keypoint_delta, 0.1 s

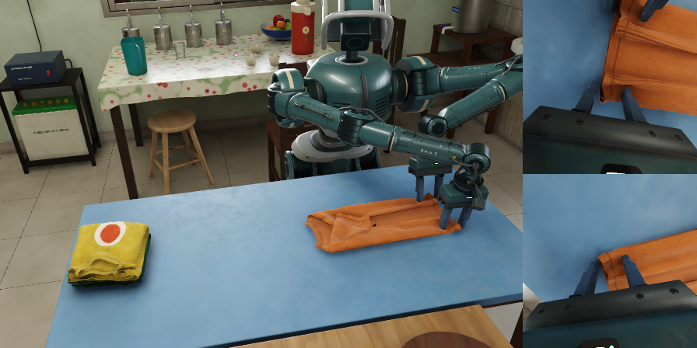R 485 763 974, -7 100 7, -98 -6 -19, 44. L 459 761 1098, 1 96 -27, -98 -4 -19, 44. Base. Camera 1578, -2 52 86, 100 4 0

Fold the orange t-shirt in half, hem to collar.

R499502501494500498504500500 L499502500505500500495500498
